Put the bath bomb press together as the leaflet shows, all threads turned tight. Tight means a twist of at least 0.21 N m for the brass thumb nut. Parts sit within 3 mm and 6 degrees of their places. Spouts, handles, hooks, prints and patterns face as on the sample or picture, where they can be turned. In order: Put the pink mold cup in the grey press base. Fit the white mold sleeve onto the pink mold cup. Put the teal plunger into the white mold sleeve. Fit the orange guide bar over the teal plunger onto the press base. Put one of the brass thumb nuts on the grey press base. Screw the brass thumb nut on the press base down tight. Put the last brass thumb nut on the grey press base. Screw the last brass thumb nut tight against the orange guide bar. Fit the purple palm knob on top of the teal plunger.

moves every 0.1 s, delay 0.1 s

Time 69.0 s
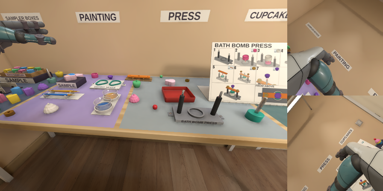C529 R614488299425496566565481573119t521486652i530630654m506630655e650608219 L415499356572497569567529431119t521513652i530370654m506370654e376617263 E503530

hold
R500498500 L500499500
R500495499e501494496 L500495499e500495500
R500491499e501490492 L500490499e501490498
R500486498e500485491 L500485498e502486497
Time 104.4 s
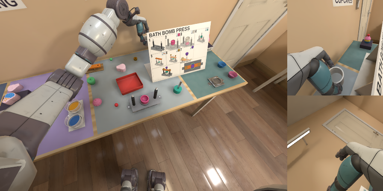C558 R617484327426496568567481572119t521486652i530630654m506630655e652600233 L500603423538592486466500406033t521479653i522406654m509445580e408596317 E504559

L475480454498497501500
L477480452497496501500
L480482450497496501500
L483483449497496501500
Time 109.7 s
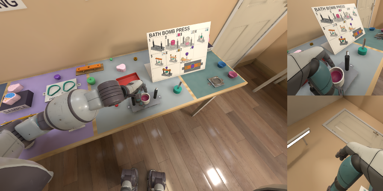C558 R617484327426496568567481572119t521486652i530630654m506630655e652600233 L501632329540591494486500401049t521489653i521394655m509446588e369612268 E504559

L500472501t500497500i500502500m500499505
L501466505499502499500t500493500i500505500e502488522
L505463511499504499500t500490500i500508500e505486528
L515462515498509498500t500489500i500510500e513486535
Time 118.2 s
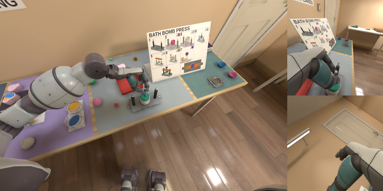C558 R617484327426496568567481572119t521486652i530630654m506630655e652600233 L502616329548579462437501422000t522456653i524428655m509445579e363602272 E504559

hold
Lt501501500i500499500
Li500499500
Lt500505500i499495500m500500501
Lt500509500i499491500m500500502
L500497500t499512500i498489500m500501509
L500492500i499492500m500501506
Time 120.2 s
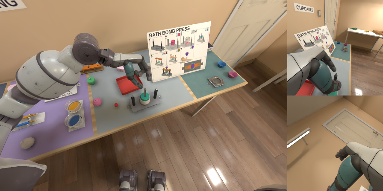C558 R617484327426496568567481572119t521486652i530630654m506630655e652600233 L501597329548579462437501422019t521470653i523414655m509446593e362596279 E504559

B491506541
B488507555
B486508564
B485509569
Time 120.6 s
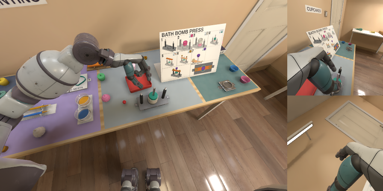C558 R617484327426496567567481572119t521486652i530630654m506630655e651600236 L501597329548579462437501422019t521470653i523414655m509446593e360596275 E504559

B485509570
B486508565
B488507555
B491505541
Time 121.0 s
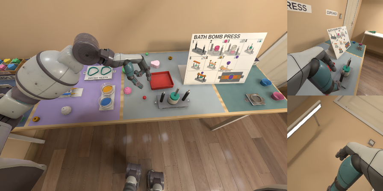C558 R617484327426496568567481572119t521486652i530630654m506630655e652600235 L501597329549579462437501422019t521470653i523414655m509446593e361596277 E504559

B495503524
hold
hold
hold
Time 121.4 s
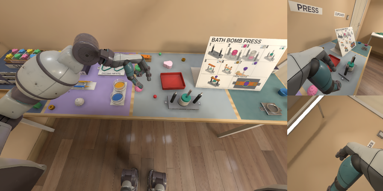C558 R617484327427496568567481572119t521486652i530630654m506630655e653600233 L501597329549579462437501422019t521470653i523414655m509446593e363596280 E504559

hold
hold
L496498514500496499500
L494498530499493499500t500504500i499496500
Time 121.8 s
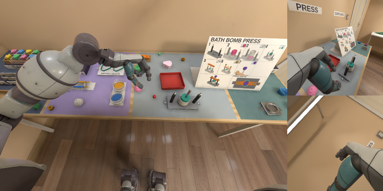C558 R617484327426496568567481572119t521486652i530630654m506630655e652600233 L501597329549579462437501422019t521470653i523414655m509446593e363596280 E504559

L492502544499491498500t500506500i499494500
L492508551499491498500
L490512554499491498500
L490513553500491499500
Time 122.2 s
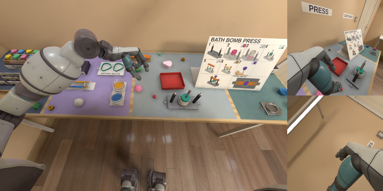C558 R617484327426496568567481572119t521486652i530630654m506630655e652600233 L498598348555577467448501415027t521475653i522409655m509446593e366597282 E504559

L490515553500491499500
L491516553500491499500
L491517553500491498500
L491517552500491498500
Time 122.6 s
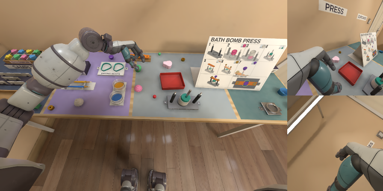C558 R617484327427496568567481572119t521486652i530630654m506630655e652600233 L494604371560575473458501409028t521476653i522408655m509446593e371600287 E504559

L490518552500492499500
L490518552501492499500
L491519552501491499500e517503514
L491521551500491499500e518503514
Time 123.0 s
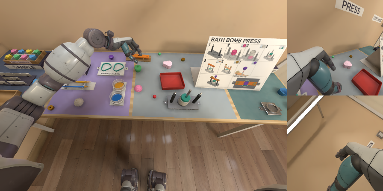C558 R617484327427496568567481572119t521486652i530630654m506630655e652600233 L490612392565573479468501405028t521476653i522408655m509446593e379602292 E504559

L491521551500491499500e520503515
L492523551500491499500e522504515
L492525550500490499500
L492526547500490499500
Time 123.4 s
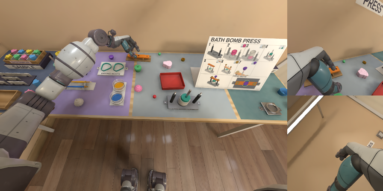C558 R617484327427496568567481572119t521486652i530630654m506630655e652600233 L486621414568572486480500402028t521476653i522408655m509446593e388604299 E504559

L493524538501491499500
L495521527501493499500
L497513514501495500500
hold
